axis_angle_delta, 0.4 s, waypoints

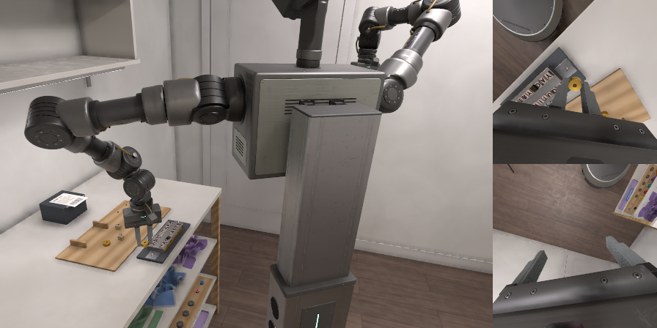R 419 -447 491, 0 0 -100, 0 100 0, 110. L 187 446 71, 0 0 -100, -10 99 0, 23. Base. Camera -763 423 742, 87 -29 -39, -29 -95 4

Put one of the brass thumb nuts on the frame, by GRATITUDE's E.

right position: 0.0 0.0 0.0
left position: -0.7 -2.0 -2.2; rotation: -0.14 0.07 0.99 3.2; gripper: 1.4
base: 0.0 0.0 0.0
